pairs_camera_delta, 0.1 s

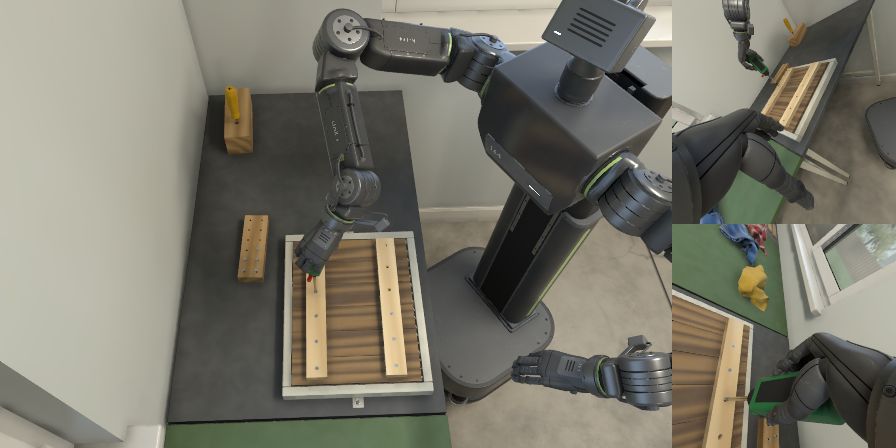R -38 83 1127, -19 43 88, -55 70 -46, 37, tips 3 0 103, 20 47 107, 2 52 108, -13 54 103, -30 48 93. L 375 273 985, 0 54 84, 88 40 -25, 81, tips 13 10 103, 18 -89 104, 3 -90 105, -11 -90 102, -24 -88 86. Base. Camera 1993, 0 -54 -84

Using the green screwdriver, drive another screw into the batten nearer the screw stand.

R: position x=+0 y=+3 z=+7 rotation rx=+0.2 ry=+0.7 rz=-0.2 grip=-15 thumb thumb_x=-7 thumb_y=+20 thumb_z=-3 index index_x=-2 index_y=-7 index_z=-3 middle middle_x=+1 middle_y=-6 middle_z=-2 ring ring_x=+1 ring_y=-9 ring_z=-3 little little_x=+7 little_y=-4 little_z=-1 | L: position x=-1 y=+0 z=+0 | base forward=+0 left=+0 turn_left=+0.0
